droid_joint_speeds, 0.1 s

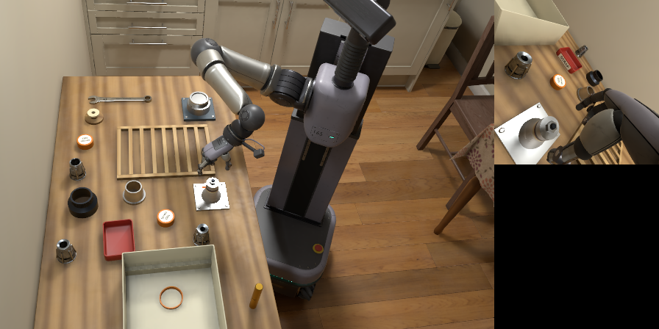R joints 152 69 43 128 77 97 -79, 420 -275 121, 0 0 -100, 61 -79 -1, 47, tips 13 -3 104, 13 77 103, 5 36 63, -8 34 56. Torso joints 677. Base. Camera 1262 -54 1164, -65 -10 -75, -30 94 13

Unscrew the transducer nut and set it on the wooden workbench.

[-0.38, -0.72, 0.03, -0.52, 0.74, 0.49, 1.83, 0.61, 0.001, 0.048, -0.049, 0.000, -0.054, -0.030, 0.000, 0.000, 0.000, 0.000, 0.000, 0.000, 0.000, 0.000, 0.000, 0.00]
